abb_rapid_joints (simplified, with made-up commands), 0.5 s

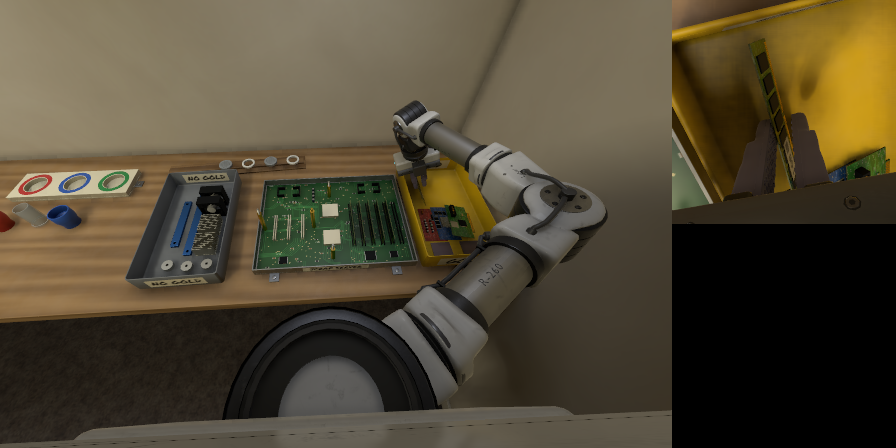R joints 62 93 -101 86 -104 87 24, 782 -273 852, 1 -34 -94, 1 -94 34, 14. Torso joints 629. Base. Head -2 54. Camera 243 -3 1410, 58 -2 -81, -4 -100 0
MoveAbsJ [62.1,93.3,-100.6,85.6,-104.5,87.4,24.0], v10, fine, tool0;
g_MoveTo 14.3;
Set_torso [628.6];
Set_base [0.0,0.0,0.0];
Set_head [-2.3,54.5];

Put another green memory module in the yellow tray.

MoveAbsJ [63.9,95.9,-97.2,87.6,-100.5,89.6,22.9], v30, fine, tool0;
